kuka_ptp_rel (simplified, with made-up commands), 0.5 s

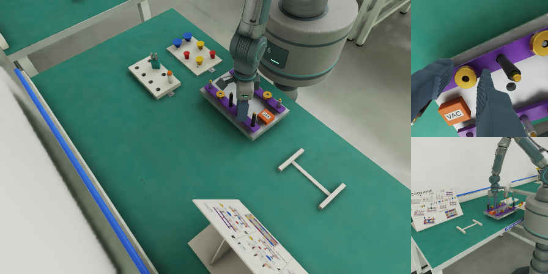R joints -18 38 127 0 14 -122, 430 131 901, 0 0 -100, -64 -77 -1, 37. Torso joints 281. Base. Camera 872 547 1652, -31 -45 -84, -79 61 -3

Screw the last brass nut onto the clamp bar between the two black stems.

PTP_REL {A1 -1.55, A2 0.24, A3 -0.19, A4 -0.42, A5 -0.03, A6 42.66}
GRIP(22.5)
